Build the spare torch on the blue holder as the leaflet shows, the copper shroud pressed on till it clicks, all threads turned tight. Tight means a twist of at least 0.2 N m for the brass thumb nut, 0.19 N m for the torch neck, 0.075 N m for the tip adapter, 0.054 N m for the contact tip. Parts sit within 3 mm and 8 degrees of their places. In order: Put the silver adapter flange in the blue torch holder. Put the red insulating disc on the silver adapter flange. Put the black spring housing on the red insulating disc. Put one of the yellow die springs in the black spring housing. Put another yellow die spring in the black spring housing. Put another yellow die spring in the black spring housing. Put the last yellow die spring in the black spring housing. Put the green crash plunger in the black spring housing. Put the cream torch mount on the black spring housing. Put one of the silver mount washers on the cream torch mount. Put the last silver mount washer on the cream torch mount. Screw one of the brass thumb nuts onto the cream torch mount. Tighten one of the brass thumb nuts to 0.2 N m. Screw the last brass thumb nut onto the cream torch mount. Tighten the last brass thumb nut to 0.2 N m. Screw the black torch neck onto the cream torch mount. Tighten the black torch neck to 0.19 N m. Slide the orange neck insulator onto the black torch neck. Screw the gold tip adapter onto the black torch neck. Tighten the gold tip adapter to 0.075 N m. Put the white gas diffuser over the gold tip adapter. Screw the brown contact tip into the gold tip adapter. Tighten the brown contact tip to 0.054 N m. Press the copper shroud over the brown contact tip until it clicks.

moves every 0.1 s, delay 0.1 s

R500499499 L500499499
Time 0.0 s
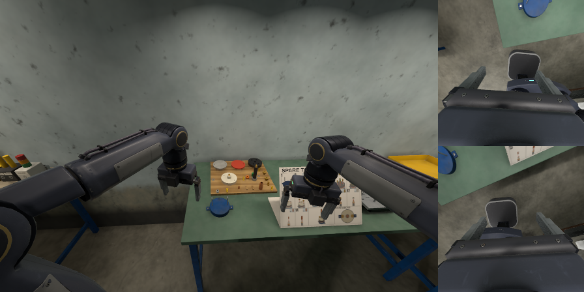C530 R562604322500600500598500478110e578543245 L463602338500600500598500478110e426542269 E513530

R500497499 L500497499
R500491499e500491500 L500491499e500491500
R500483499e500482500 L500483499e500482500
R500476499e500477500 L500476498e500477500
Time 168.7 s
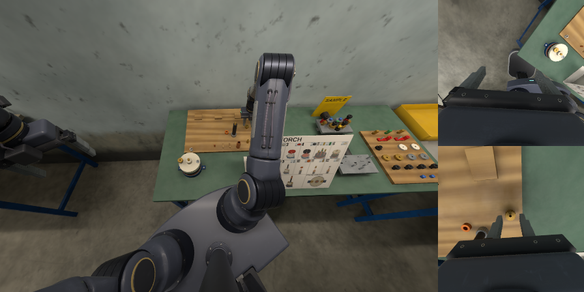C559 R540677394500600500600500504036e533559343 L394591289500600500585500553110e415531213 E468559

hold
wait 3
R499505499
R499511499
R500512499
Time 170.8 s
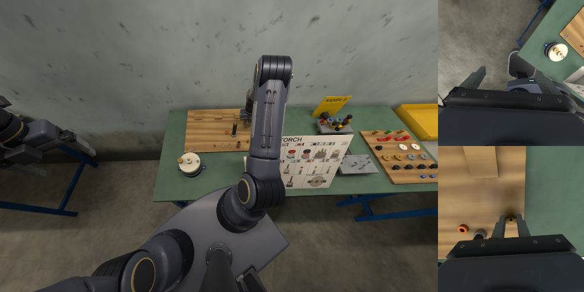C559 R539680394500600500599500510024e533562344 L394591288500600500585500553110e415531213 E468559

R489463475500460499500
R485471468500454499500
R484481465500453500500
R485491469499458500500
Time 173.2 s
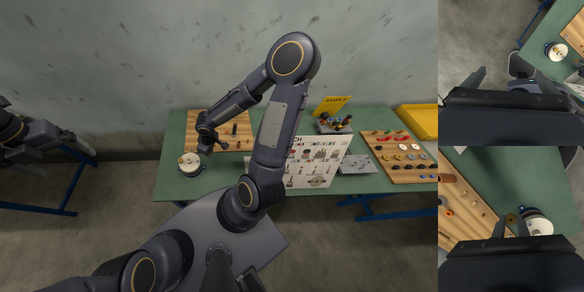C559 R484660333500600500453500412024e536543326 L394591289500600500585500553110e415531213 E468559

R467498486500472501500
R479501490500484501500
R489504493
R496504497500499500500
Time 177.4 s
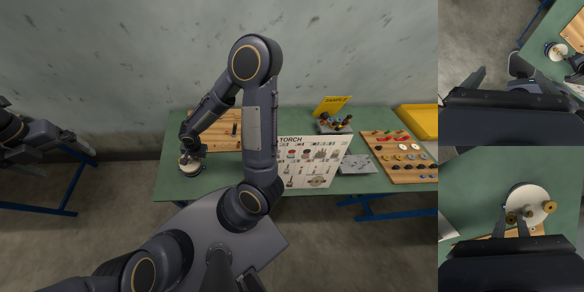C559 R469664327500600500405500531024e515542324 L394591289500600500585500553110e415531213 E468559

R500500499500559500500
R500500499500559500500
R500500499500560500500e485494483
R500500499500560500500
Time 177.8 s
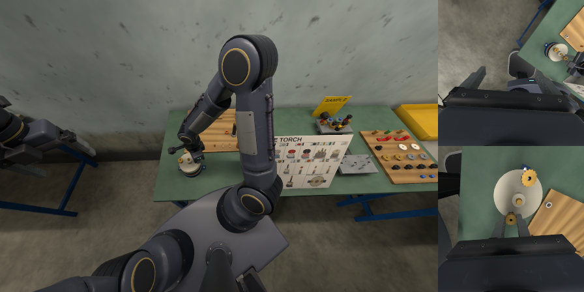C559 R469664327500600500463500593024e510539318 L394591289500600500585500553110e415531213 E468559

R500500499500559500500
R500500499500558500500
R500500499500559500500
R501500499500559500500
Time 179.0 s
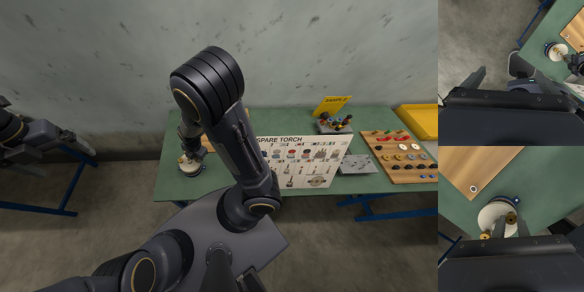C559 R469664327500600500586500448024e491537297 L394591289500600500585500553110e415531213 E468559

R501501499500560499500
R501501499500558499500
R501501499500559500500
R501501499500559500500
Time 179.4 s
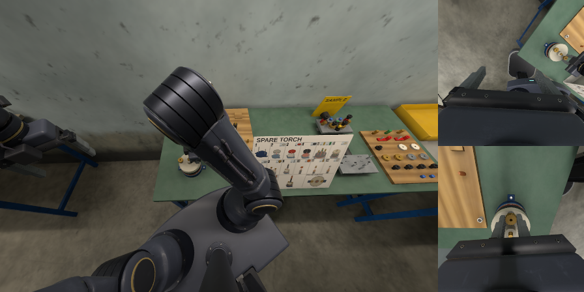C559 R469664327500600500504500400024e483539288 L394591289500600500585500553110e415531213 E468559

R501501499500559500500
R501501499500554499500
R501501499500547499500
R501501499500528500500
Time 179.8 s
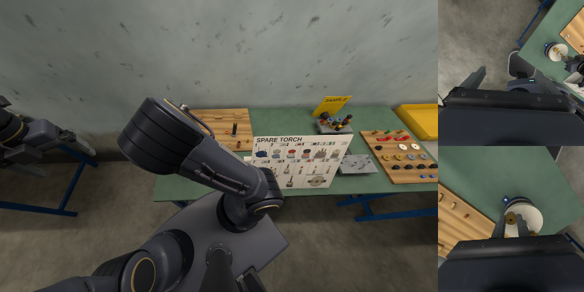C559 R469664327500600500436500423024e475544279 L394591289500600500585500553110e415531213 E468559

R501501499500510500500
hold
hold
R501499500500500500500
hold
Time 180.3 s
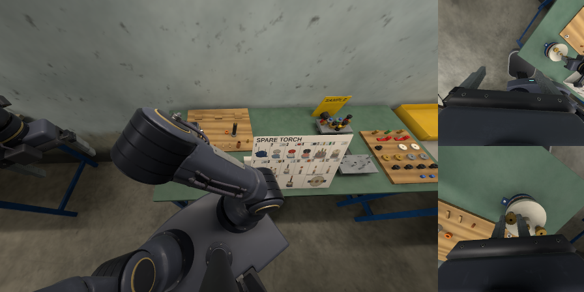C559 R469664327500600500418500442024e472546276 L394591289500600500585500553110e415531213 E468559

hold
hold
R501500500500499500510
R501500500500499500506
hold
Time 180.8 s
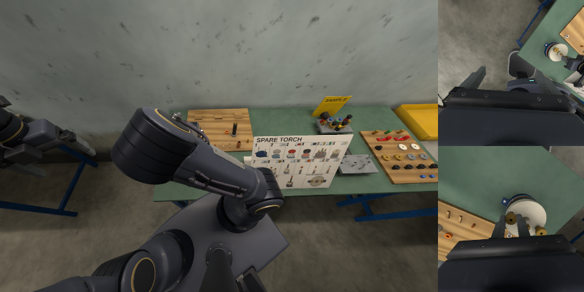C559 R469664327500600500418500442024e472546276 L394591289500600500585500553110e415531214 E468559

R501500499500500500500
R502499499500499500500
R502498499500485500500
R501498499500467500500
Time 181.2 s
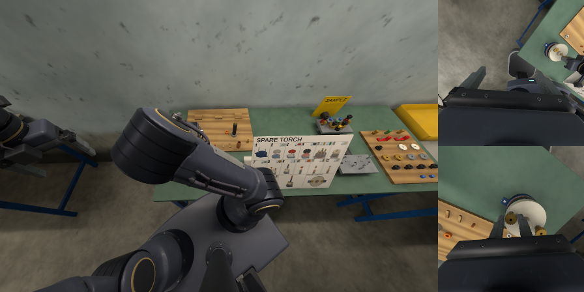C559 R469664327500600500419500442030e473546276 L394591289500600500585500553110e415531213 E468559

R501499499500454500500
R501499499500446500500
R501499499500443500500
R501499500500443500500
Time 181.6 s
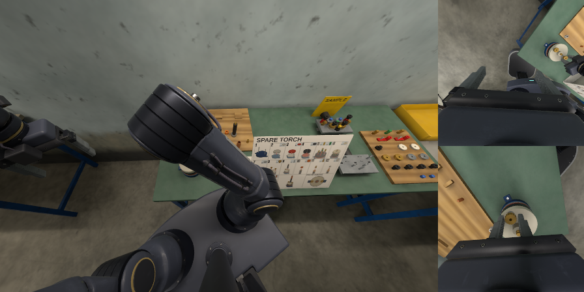C559 R469664327500600500476500403030e479541282 L394591289500600500585500553110e415531213 E468559

R501499500500441500500
R501499500500442500500
R501500499500442500500
R501500499500443500500
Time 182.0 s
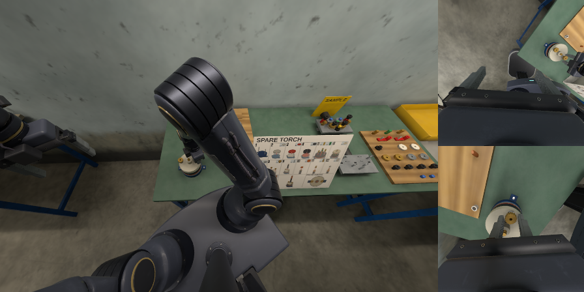C559 R469663327500600500559500419030e487538291 L394591289500600500585500553110e415531213 E468559

R501499499500444500500
R501499500500442500500
R501500500500443500500
R501500500500443500500
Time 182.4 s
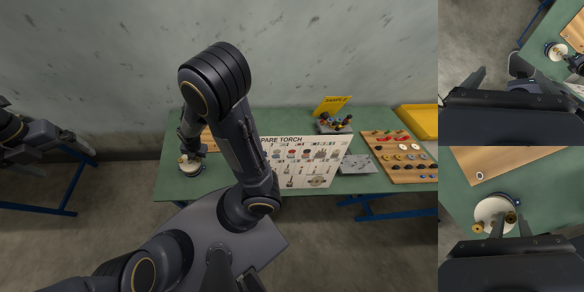C559 R469664327500600500600500490030e494536299 L394591289500600500585500553110e415531213 E468559

R501499499500443500500
R501499499500442500500
R501499499500444500500
R501500500500442500500
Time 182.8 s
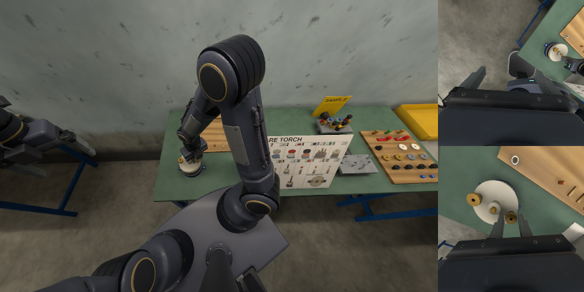C559 R469663327500600500573500568030e501536307 L394591289500600500585500553110e415531213 E468559

R501500500500443500500
R500499499500443500500
R500499499500442500500
R501500499500443500500
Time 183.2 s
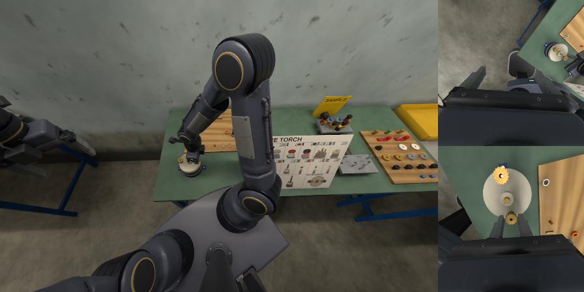C559 R469663327500600500498500600030e507538314 L394591289500600500585500553110e415531213 E468559

R501500500500443500500
R501499499501443500500
R501499500501442500500
R501500499500442500500
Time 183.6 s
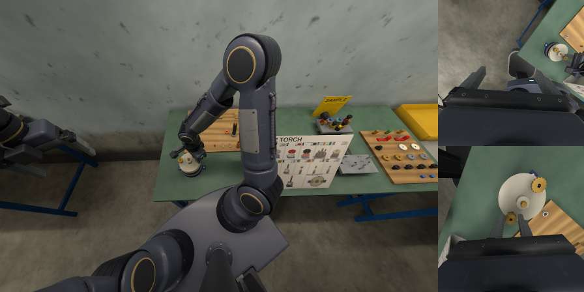C559 R469663327500600500423500564030e512540320 L394591289500600500585500553110e415531213 E468559

R500500499500443500500
R501499499500442500500
R501499499500442500500
R501500499500442500500e508507511
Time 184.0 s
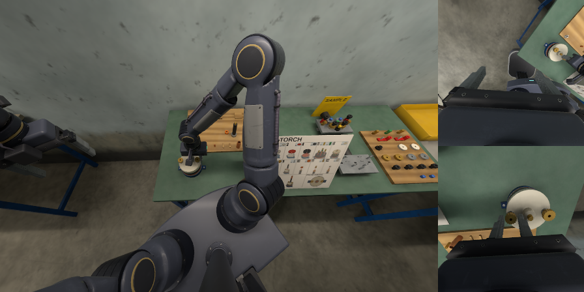C559 R469663327500600500400500496030e517543326 L394591289500600500585500553110e415531213 E468559

R501500500500447500500
R500500499500452500483
R500499500500468500500
R501499500500487500500
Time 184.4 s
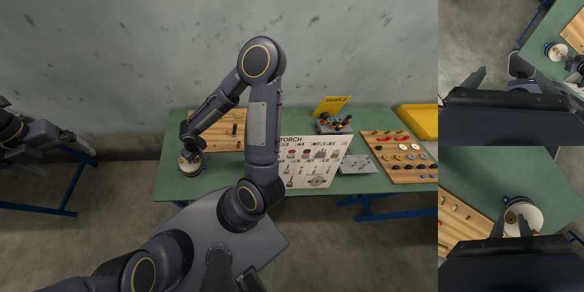C559 R469664327500600500437500422030e520546331 L394591289500600500585500553110e415531213 E468559

hold
hold
R501500499
hold
hold
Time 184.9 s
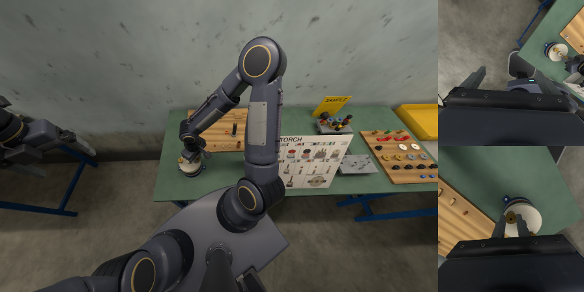C559 R469664327500600500441500419023e521547331 L394591289500600500585500553110e415531213 E468559

R501500499500518500500
R501500499500537500500
R501500499500550500500
R501500499500556500500
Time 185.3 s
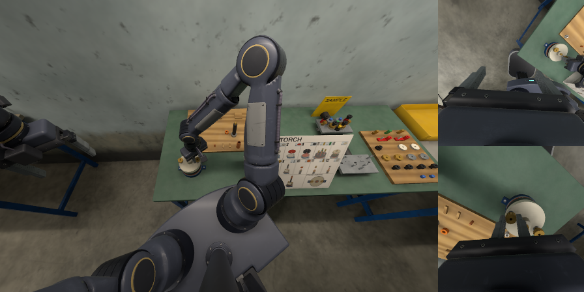C559 R469664327500600500423500436023e520546330 L394591289500600500585500553110e415531213 E468559

R501500499500558500500
R501500499500559500500
R501500499500559500500
R501500499500558500500
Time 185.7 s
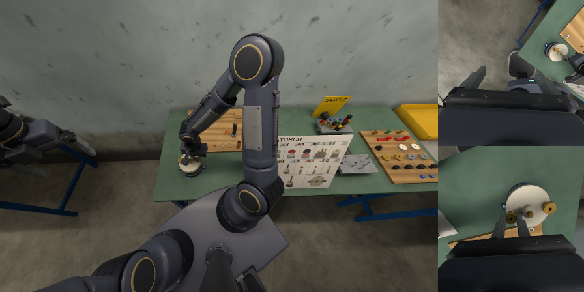C559 R469664327500600500403500526023e516542325 L394591289500600500585500553110e415531213 E468559

R501500499500558500500
R500500499500559500500
R500500499500559500500
R500500499500558500500
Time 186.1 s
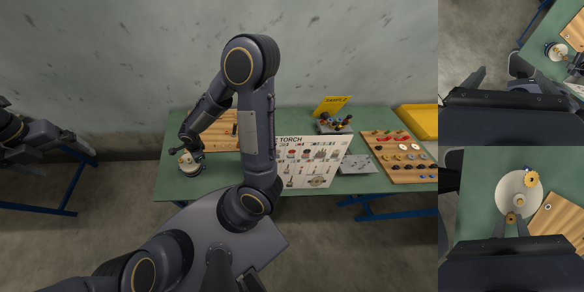C559 R469664327500600500447500585023e511539319 L394591289500600500585500553110e415531213 E468559

R500500499500559500500
R501500499500559500500e484496482
R501500499500558500500
R501500499500558500500
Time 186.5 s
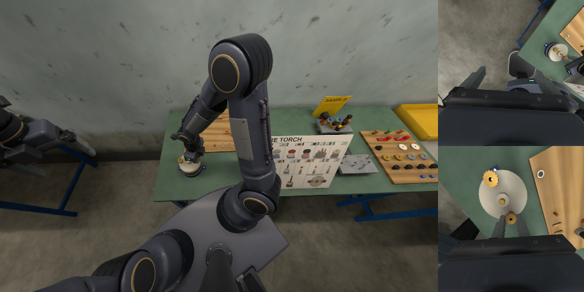C559 R469663327500600500539500592023e505537312 L394591289500600500585500553110e415531213 E468559

R501500499500559500500
R501500499500559500500
R501500499500558500500
R501500499500557500500
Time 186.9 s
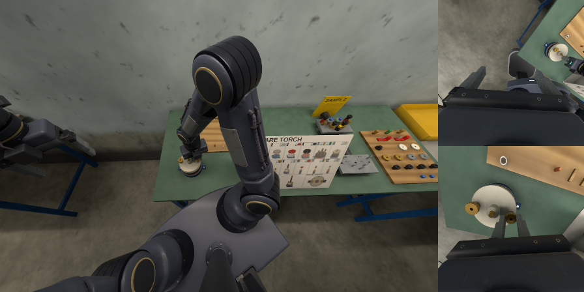C559 R469663327500600500596500530023e499536305 L394590289500600500585500553110e415531213 E468559

R501500499500558500500
R501501499500559500500
R501501499500559500500
R501501499500559500500
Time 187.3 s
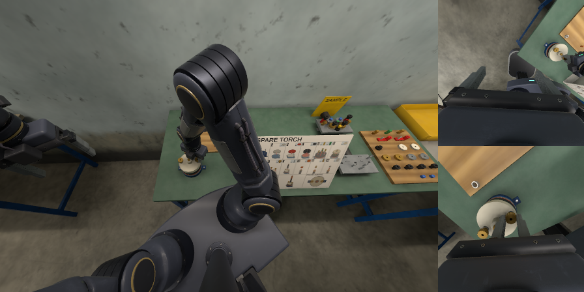C559 R469664327500600500585500448023e493536298 L394590289500600500585500553110e415531213 E468559

R501501499500558500500
R501501499500557500500
R501501499500558500500
R501501499500559499500
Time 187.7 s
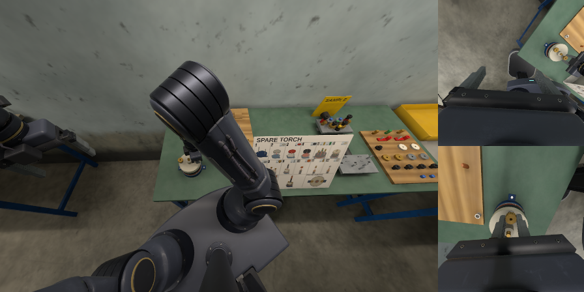C559 R469664327500600500527500404023e486538290 L394591289500600500585500553110e415531213 E468559

R501501499500559499500
R501501499500559499500
R501501499500557500500
R501501499500558500500
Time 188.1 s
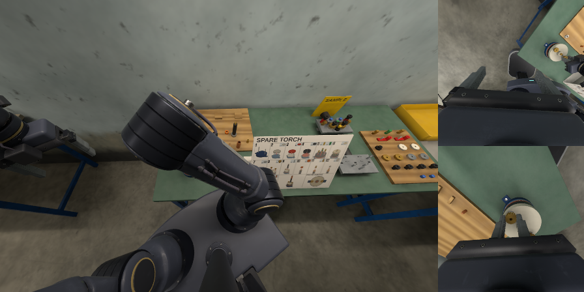C559 R469664327500600500444500417023e477543280 L394591289500600500585500553110e415531213 E468559

R502501499500553499500
R502501498500546499500e475525475
R501501499500529499500
hold
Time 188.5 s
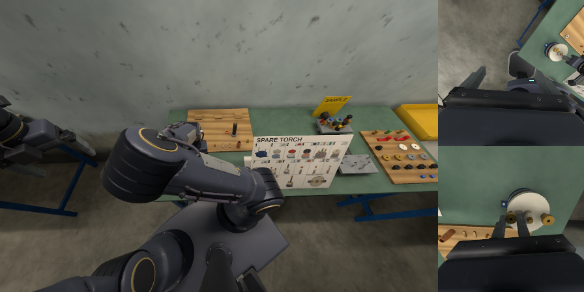C559 R469664327500600500402500481023e468550271 L394591289500600500585500553110e415531213 E468559

R501501499500501500500
hold
hold
R501500500500500500500
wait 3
